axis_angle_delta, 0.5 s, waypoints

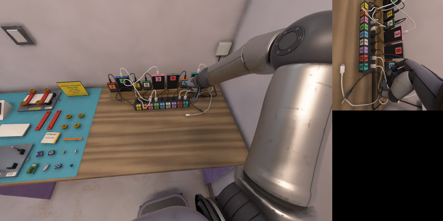R 549 -282 995, 7 -37 -93, 92 38 -8, 9, tips 14 24 91, 15 55 91, 5 36 63, -8 34 55. Base. Head -15 53. Camera 122 -22 1485, 58 -15 -80, -26 -97 0

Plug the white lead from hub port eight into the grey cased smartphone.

position: -3.5 0.4 -5.5; rotation: 0.85 0.01 -0.53 48.2; gripper: 0.9; thumb: 0.0 0.0 0.0; index: 0.0 0.0 0.1; middle: -0.1 0.0 0.0; ring: 0.0 0.1 -0.1
base: 0.0 0.0 0.0
